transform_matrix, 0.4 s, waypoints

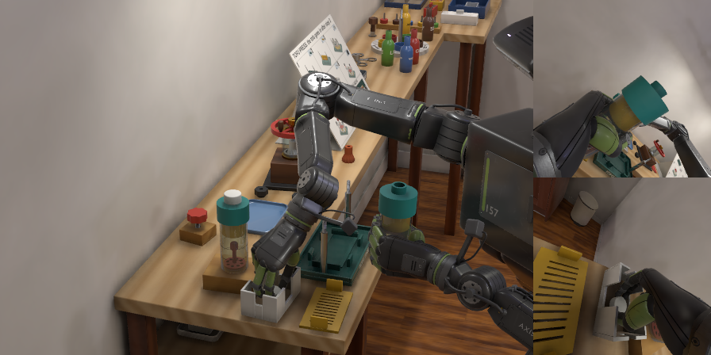R 492 -220 28, 4 -19 -98, 96 29 -2, 26, tips 15 25 124, 24 63 126, 6 68 125, -10 40 59, -21 40 53. L 358 -50 219, -32 -94 5, -95 32 -6, 9, tips 16 -26 122, 22 -58 124, 5 -43 118, -13 -49 119, -28 -63 108. Base. Camera 1237 1074 978, -44 -79 -43, -87 50 -1
right matrix: -0.290 0.956 0.041 0.492 0.937 0.293 -0.188 -0.220 -0.192 -0.016 -0.981 0.028; gripper: 0.026; thumb: 0.015 0.025 0.124; index: 0.024 0.063 0.126; middle: 0.006 0.068 0.125; ring: -0.010 0.040 0.059; little: -0.021 0.040 0.053
left matrix: -0.040 -0.946 -0.323 0.358 0.071 0.320 -0.945 -0.050 0.997 -0.061 0.054 0.219; gripper: 0.009; thumb: 0.016 -0.026 0.122; index: 0.022 -0.058 0.124; middle: 0.005 -0.043 0.118; ring: -0.013 -0.049 0.119; little: -0.028 -0.063 0.108
base: 0.000 0.000 0.000

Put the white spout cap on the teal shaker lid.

right matrix: -0.290 0.956 0.042 0.492 0.937 0.293 -0.188 -0.220 -0.192 -0.016 -0.981 0.076; gripper: 0.011; thumb: 0.017 0.046 0.119; index: 0.022 0.053 0.122; middle: 0.006 0.057 0.121; ring: -0.010 0.041 0.057; little: -0.021 0.041 0.051
left matrix: -0.041 -0.945 -0.323 0.358 0.069 0.320 -0.945 -0.050 0.997 -0.061 0.053 0.219; gripper: 0.000; thumb: 0.017 -0.059 0.111; index: 0.020 -0.042 0.119; middle: 0.005 -0.042 0.118; ring: -0.012 -0.047 0.119; little: -0.027 -0.060 0.108
